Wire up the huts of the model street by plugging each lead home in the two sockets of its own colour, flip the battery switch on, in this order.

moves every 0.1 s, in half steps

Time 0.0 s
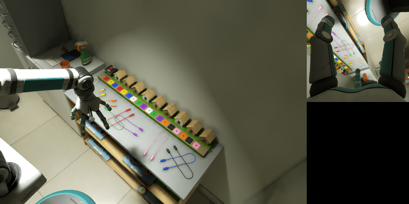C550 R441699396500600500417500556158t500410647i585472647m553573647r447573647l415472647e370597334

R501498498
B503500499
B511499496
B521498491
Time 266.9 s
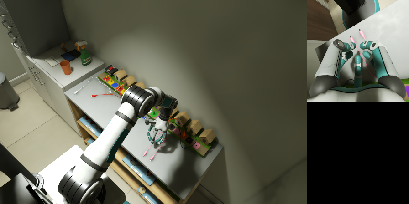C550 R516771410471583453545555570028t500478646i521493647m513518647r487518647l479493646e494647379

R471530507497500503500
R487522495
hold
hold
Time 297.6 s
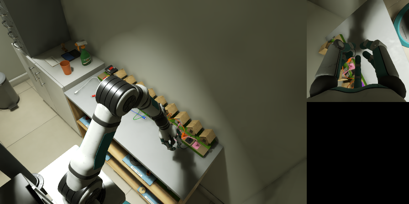C550 R544750391546586479432550554028t500478647i521493646m512518646r487518646l479493646e479614356

R497496497
hold
hold
hold
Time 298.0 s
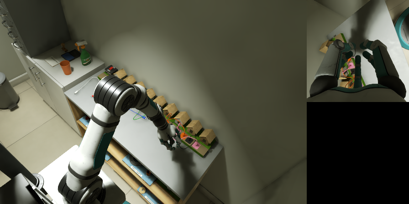C550 R543750391548586479432551553028t500478647i521493646m512518646r487518646l479493646e479613356

hold
R502498494
hold
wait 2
B500502500
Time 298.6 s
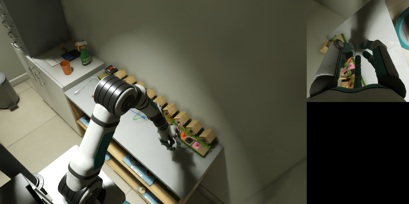C550 R543750391548586479432551553028t500478647i521493646m512518646r487518646l479493646e479613356

B500507500
B500515500
R496498499498500499500 B500524500
B500533500
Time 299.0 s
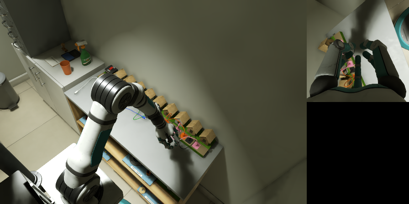C550 R540750394547586479432551553028t500478647i521493646m512518646r487518646l479493646e474613360

B500540500
R498498499 B500546500
B500551500
B500556500
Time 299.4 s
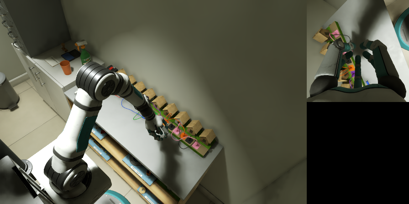C550 R525750407547585479432551552028t500478647i521493646m512518646r487518646l479493646e460613372

B500560500
B500564500
B500566500
B500567500
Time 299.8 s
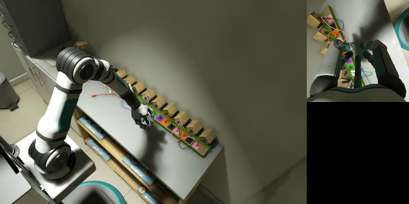C550 R505750425548585479432551552028t500478647i521493646m512518646r487518646l479493646e440613390

B500567501
B500566501
B500564500
B500561500
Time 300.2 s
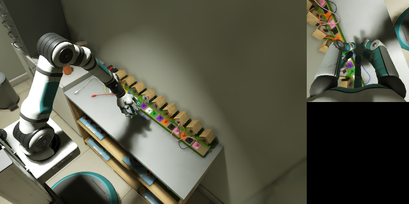C550 R484750444548585479432551552028t500478647i521493646m512518646r487518646l479493646e419613409

B500557500
B500552500
B500546500
B500539500
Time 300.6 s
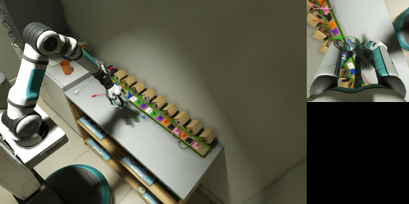C550 R467750459548585479432551552028t500478647i521493646m512518646r487518646l479493646e402613424

B500532500
B500525500
B500517500
B500509500
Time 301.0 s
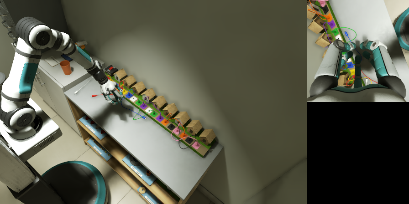C550 R458750467548585479432551552028t500478647i521493646m512518646r487518646l479493646e394613431

hold
hold
hold
hold
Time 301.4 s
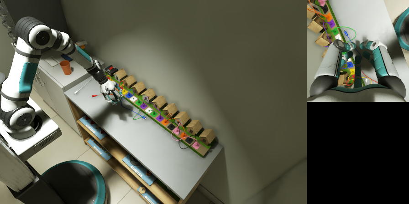C550 R458750467548585479432551552028t500478647i521493646m512518646r487518646l479493646e393613432

R501498502
R519492515503502497500
R541492531505502495500
R567516553
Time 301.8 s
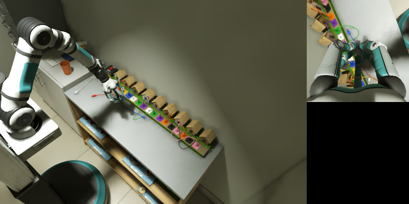C550 R462749471549585480433551554028t500478647i521493646m512518646r487518646l479493646e395615433

R584546567
R588564568498498501500
R580566558498498501500
R559560534498500501500
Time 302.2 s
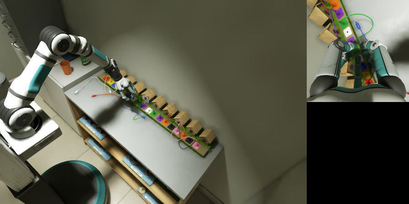C550 R480761485548585479432552553028t500478647i521493646m512518646r487518646l479493646e407631445

R539550516
R522528504
hold
R501498498502500501500
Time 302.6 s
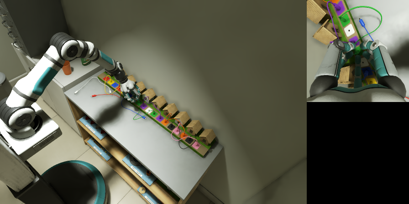C550 R485768487548585478432552552028t500478647i521493646m512518646r487518646l479493646e411639448

hold
hold
R528528456
R553556415
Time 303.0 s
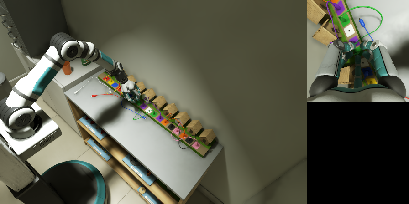C550 R487770485548585478432551553028t500478647i521493646m512518646r487518646l479493646e413640447

R555570407500502500500
R543562431
R529554454
R518546470
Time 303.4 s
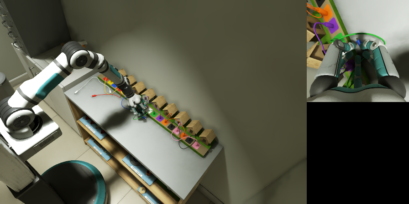C550 R497784469547585478433551553028t500478647i521493646m512518646r487518646l479493646e423648443

R510538486
R504528493
R501516498
hold
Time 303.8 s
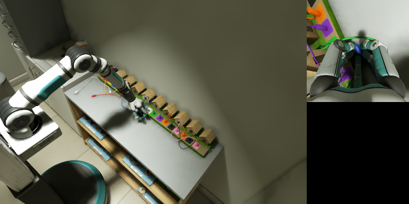C550 R498790468548585478433551553027t500478647i521493646m512517646r488518646l481492646e425652443

R500506500m501501501l498501501
Rr499500501l498502501
R501504498m502503502
Rl496502502
Rt500502500i499501500m501502502r500499500l498502501
Rt500505500i496502500m498499501r502496500l502503501
Rm498498501r503496500l503503501
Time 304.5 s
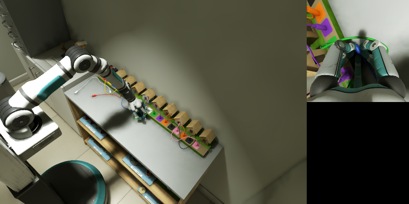C550 R498790468548585478433551553021t500481647i519494646m511514646r489515647l483493646e425653443

Rt500505500i496501500m498498501r503496500
Rt500505500i495501500m498498501r503496500l504503500
Rm500500501
Rt500502499i497501498m498499499r503497498l503502498
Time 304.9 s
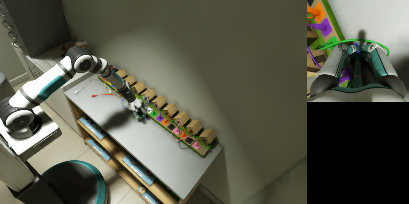C550 R499791468548585478433551553012t500486647i515495647m509511646r491511647l487496647e425653444

Rt500504498i494502497m496496498r505495497l507502497
Rt500500501i499501500m498500501r502500500l500500501
Rt500501499i499501499m498500499r503498498l502501499
Rt500504498i496502498m496497497r505495496l504502497
